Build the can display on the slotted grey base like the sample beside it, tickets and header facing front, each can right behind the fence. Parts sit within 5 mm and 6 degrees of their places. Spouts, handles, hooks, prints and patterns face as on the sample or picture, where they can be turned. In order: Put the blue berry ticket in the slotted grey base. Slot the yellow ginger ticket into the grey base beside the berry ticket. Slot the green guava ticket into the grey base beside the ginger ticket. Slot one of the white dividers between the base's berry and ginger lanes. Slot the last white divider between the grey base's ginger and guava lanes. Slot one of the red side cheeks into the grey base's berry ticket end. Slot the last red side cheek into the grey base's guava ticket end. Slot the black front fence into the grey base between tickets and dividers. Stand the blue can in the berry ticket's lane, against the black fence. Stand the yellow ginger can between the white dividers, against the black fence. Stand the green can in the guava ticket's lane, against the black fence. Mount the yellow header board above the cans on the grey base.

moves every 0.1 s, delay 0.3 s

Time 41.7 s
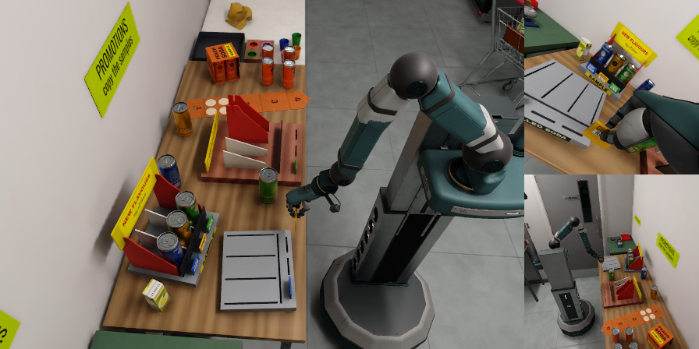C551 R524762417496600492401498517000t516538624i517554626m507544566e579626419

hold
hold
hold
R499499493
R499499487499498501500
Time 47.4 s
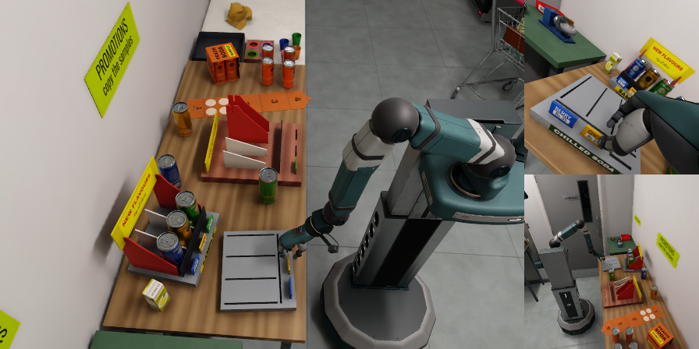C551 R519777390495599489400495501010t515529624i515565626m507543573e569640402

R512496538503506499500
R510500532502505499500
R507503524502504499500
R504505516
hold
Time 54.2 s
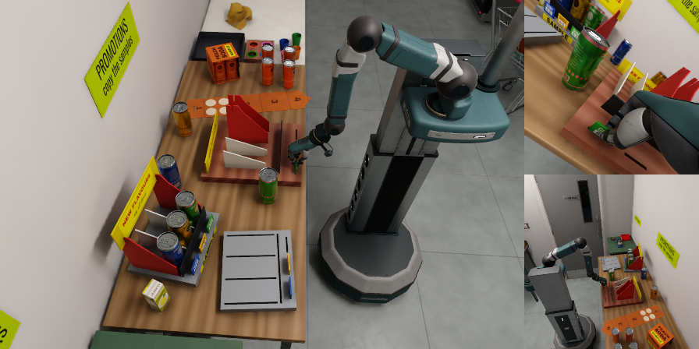C551 R530785492496600495401497514000t515539624i516553626m507544568e569646494

R501495500t501508497i502490496m500500497
R501491500t501507498i502490497m500501498
R501486500t500506498i501491497
R500483500i501492497
R498482500
R495482501499501500500t501506498i501494498m500500501
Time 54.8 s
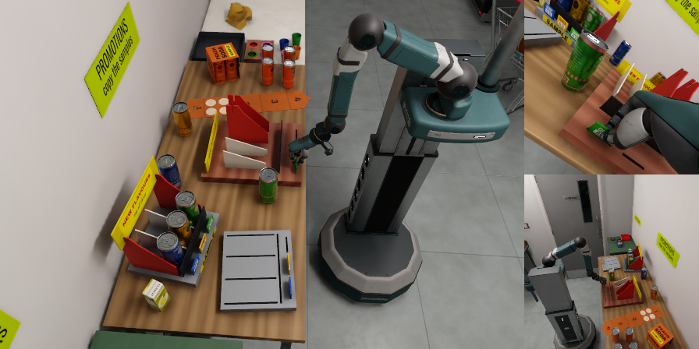C551 R530782492496600495401497514000t515538624i516553626m507544564e571643494

R490478501498502500500
R487475502498503500500
R488478502498503500500m500500501
R490485502
R494493501499501500500
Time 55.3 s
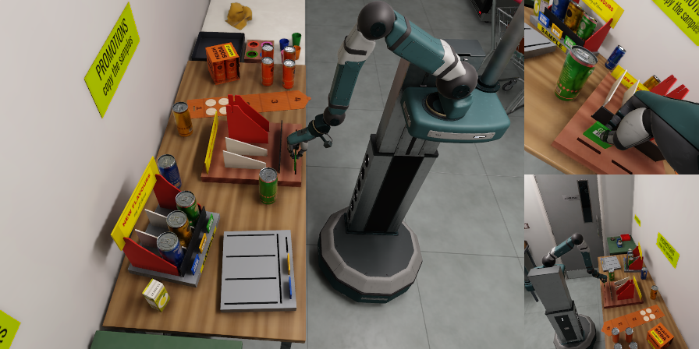C551 R527773493496600494401497516000t515538624i516553626m507545564e575636494

Rm500500501
hold
R500500500500500501500
hold
hold
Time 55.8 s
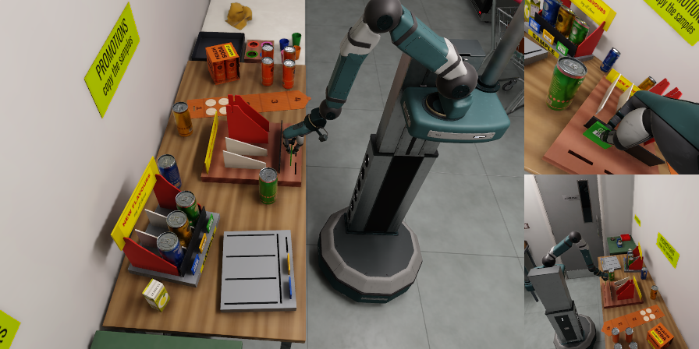C551 R524767493496600492402497519000t515538624i516553626m507545566e578631494

B501500501
B507500505
B520500513
B535501524
R500500496 B547501533
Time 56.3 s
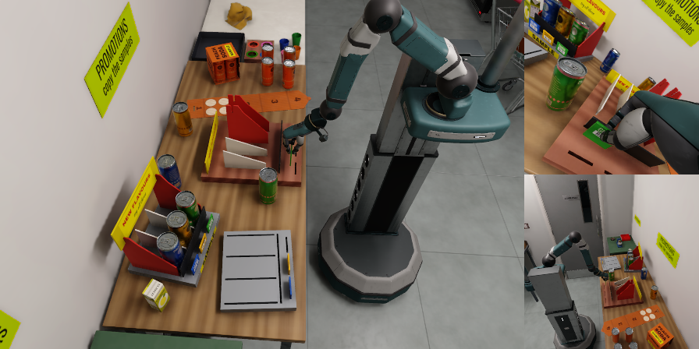C551 R524767492495600492402497518000t515538624i516553626m507545566e578631493

B556502539
R501499500 B562502542
B565503544
B563502542
R500500499 B557502539
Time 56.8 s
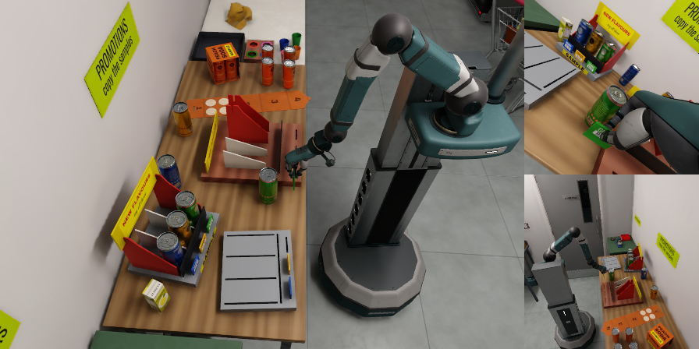C551 R526767458496600491400497508000t515538624i516553626m507545566e579631469

R500500501 B548502533
B536501525
B523501514
R500500502
hold
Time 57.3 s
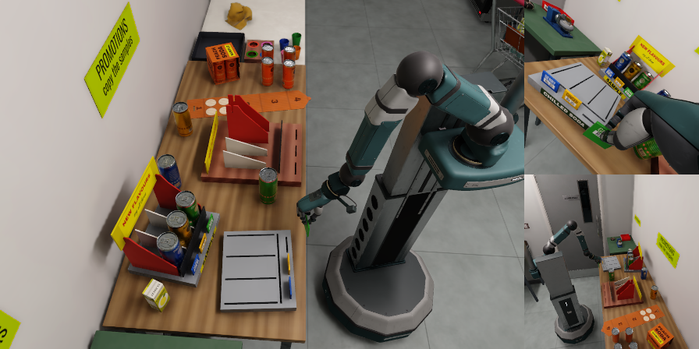C551 R535767410497600491400496494000t515538624i516553626m507545566e587631425

hold
hold
R500500498
hold
hold
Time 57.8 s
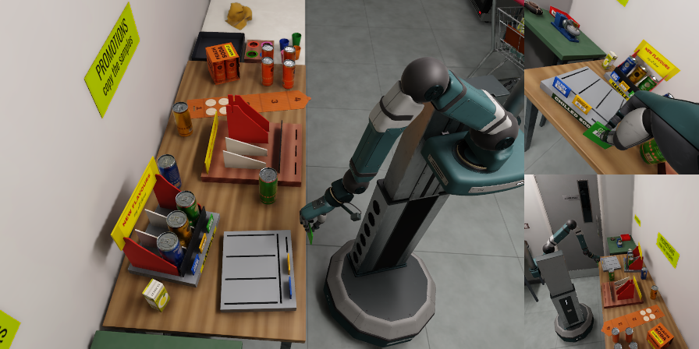C551 R535767408497600491400497493000t515538624i516553626m507545566e587631422

hold
hold
R493503500499502500500
R484506501497504500500
R475509501496507500500
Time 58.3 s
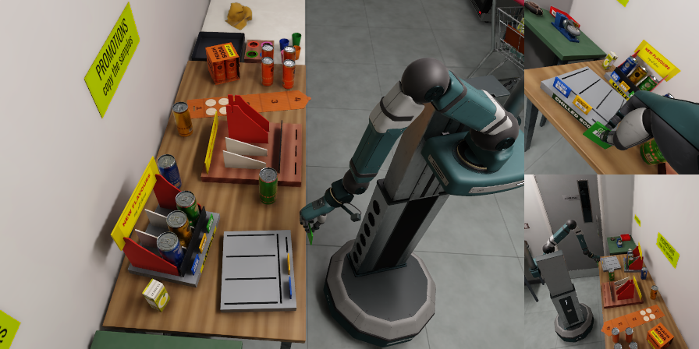C551 R535767407497600491400497493000t515538624i516553626m507545566e587631422

R471510501495508500500
R474510501496507500500
R480510501497505500500
R489509501498503500500
R495507501
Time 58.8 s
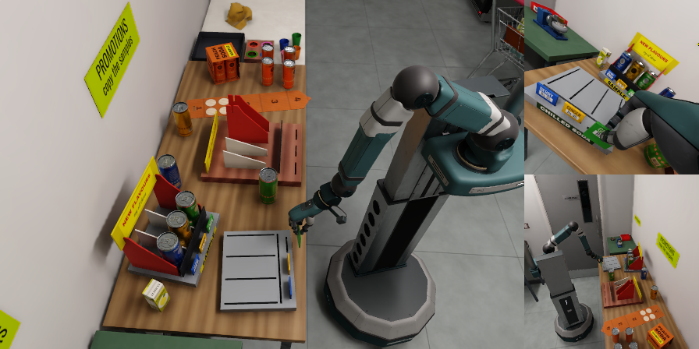C551 R524772407496599484400497504000t515538624i516553626m507545566e583638423

R498504501
hold
hold
hold
hold
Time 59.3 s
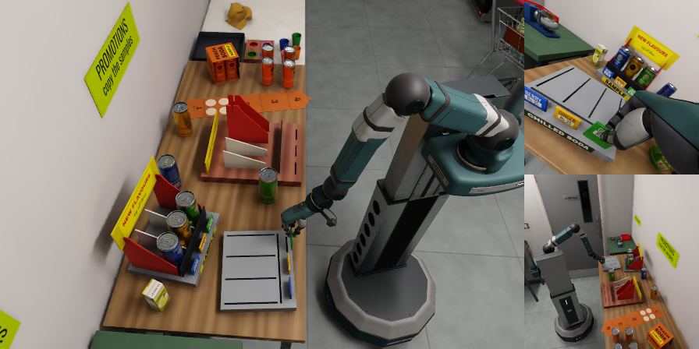C551 R521775408496598483400497506000t515538624i516553626m507545566e580641423

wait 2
R496503500
R492506501
R492508501500501500500
R495507500
R497507500
R498506500500500501500
R499506502
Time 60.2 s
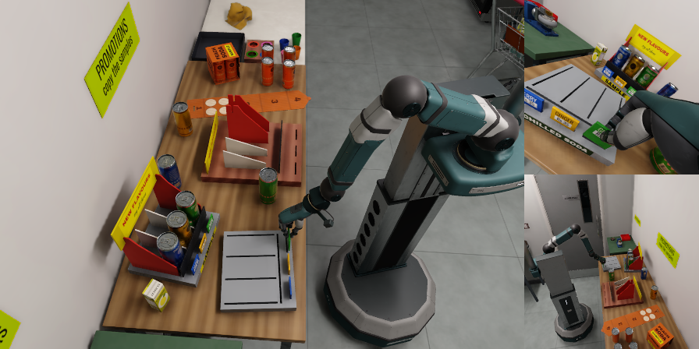C551 R518777408496598483400497507000t515538624i516553626m507545566e579644423

R501506503
R501506502
R501506500
R500504499
hold
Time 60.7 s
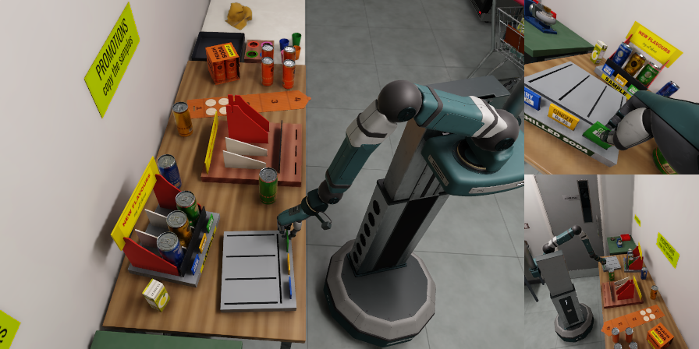C551 R517780408495598483400496507000t515538624i516553626m507545566e578647423

hold
hold
hold
hold
R500503499
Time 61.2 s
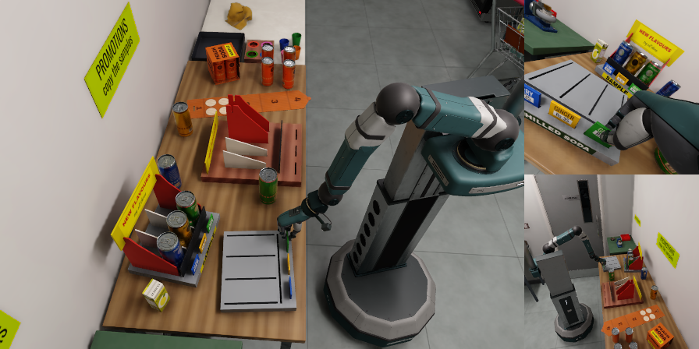C551 R517782408495598483400496507000t515538624i516553626m507545566e577648423

R500506498
R501507497
R500506497t501504499i501495499
Rt500501500i500498500
Rt500499500i500501500
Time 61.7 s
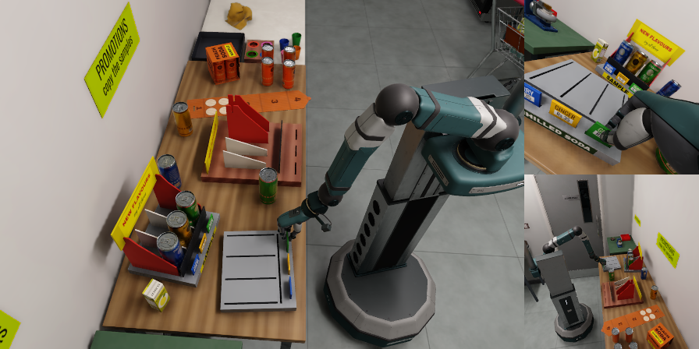C551 R517783408495598483400496507000t515538624i516553626m507545566e577649423

R500499500t500497500i499504500
Rt500496500i499506500
R501496500t500493499i498513499m500499504
R501493500i498514499m500499505
R500490500t500498500i499508499m500500506
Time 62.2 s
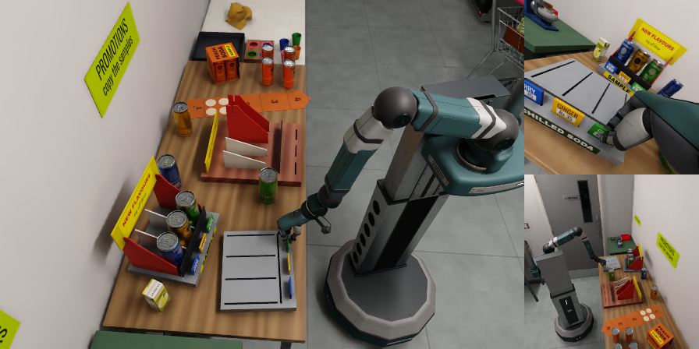C551 R517785407495598482400496507000t515535625i516553626m507545566e576651422

R500488500i500501499m500500502
R500488500i500498500m499500502
R500490500m499500502
R500494500
Ri500499500
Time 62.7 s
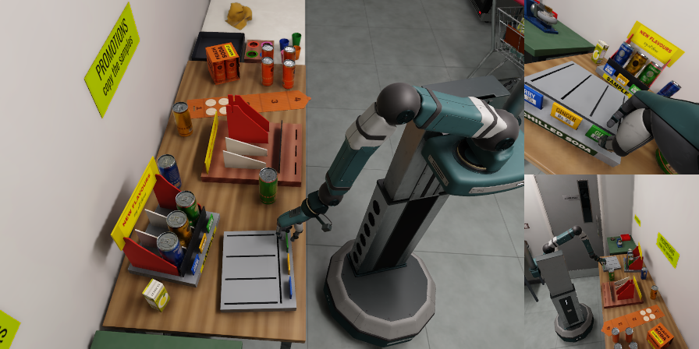C551 R518780407495598482400496507009t515530624i515564625m507544572e578646423

Rm500500501
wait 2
Rt500496501i500506501m500500504
Rt500483502i499520502m499505522
Rt500469501i505532501m498528544
Rt501465498i505532498m499551543
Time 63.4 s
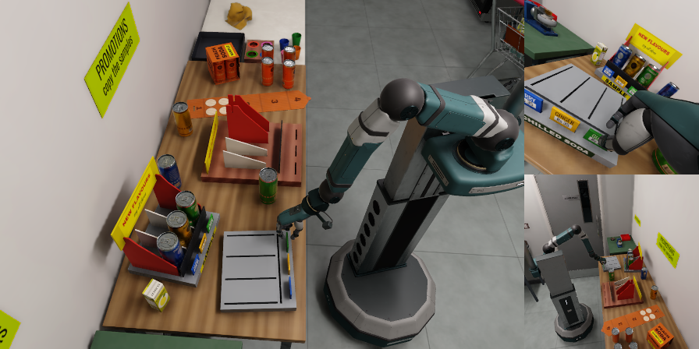C551 R518778407495598482400496507008t515530625i515563625m506544574e579645423

Rt501473496i507523496m501551526
Ri505512498m502536508
Rm502518501
Ri502502500
hold
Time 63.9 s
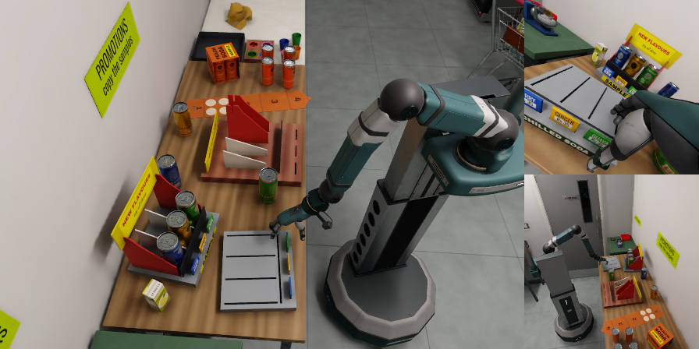C551 R518778407495598482400496507085t515494625i520600625m505588625e579645423

hold
hold
R501496491502496500500t500504501i500498501m500498500
R502492482504491501500t500518502i500488501m500489500
R504489469506485503500m500489500
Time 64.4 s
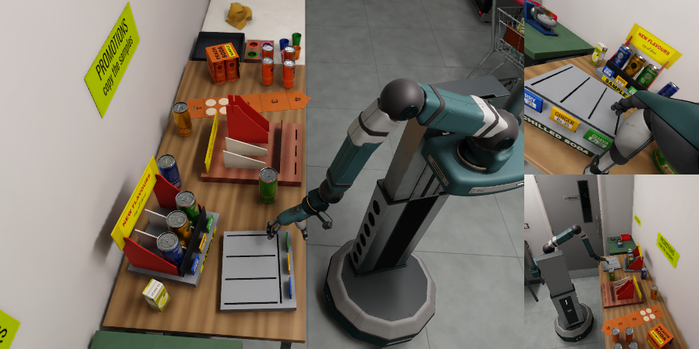C551 R518778407495598482400496507096t516488623i524606624m507606626e579645423

R505488459508481503500t499514501i500488500m500489500
R506487450509478504500t499511500i500489500m500489500
R506486445510476505500t500511500i500488500m500488500
R508487442510475506500t500511500i500489500m500488500
R508487442510475506500t500510500i500489500m500488500
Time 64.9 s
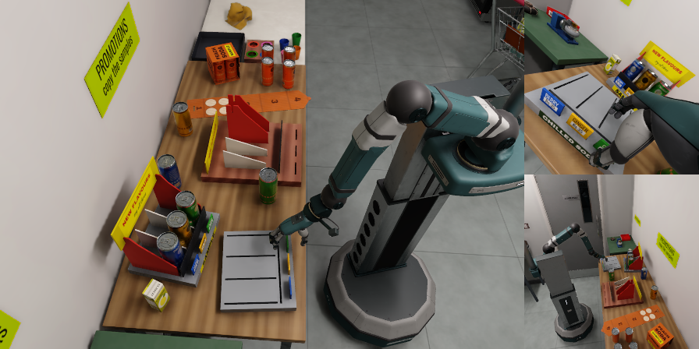C551 R519774396495599490401494487074t515505625i524593625m507594626e581642417

R508488441510476506500t500509500i500488500m500488500
R508488441509476507500t500509500i500487500m500487500
R509489442509477508500t500501499i500498499m500498499
R509489442509477508500t500505499i500497499m500497499
R509489442509477508500t500501500i500499500
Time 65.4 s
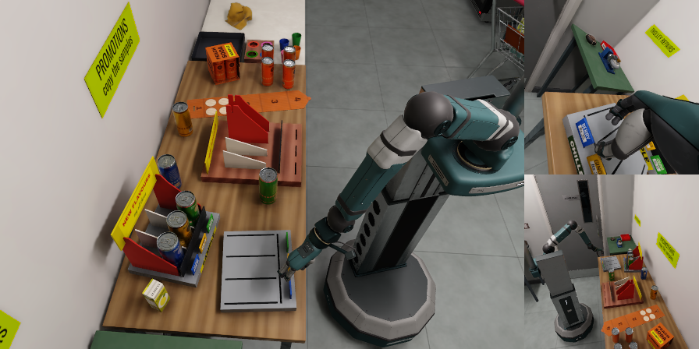C551 R521767369486599505417491445040t515520625i524574626m506576626e588640403

R510490442508478508500t500505499i500495500m500495500
R510490442508478509500
R510490442508478510500t500502500i500499500
R509490443508479510500t500501500m499500500
R509491444507480510500t500500501m500500501
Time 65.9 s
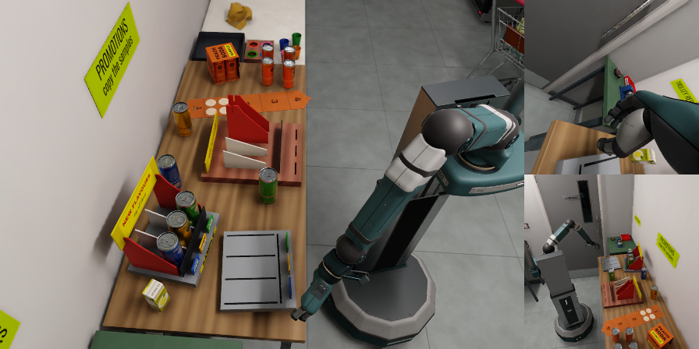C551 R525762340469594512447493415027t515526624i524567625m506568625e594641390

R510492444507480510500t500502500i500498500m500498500
R510492443507481510500t500499500i500501500m501500500
R509493445506481510500t500499500i500500501
R509494448506482511500i500501500m500501500
R508495454505484510500
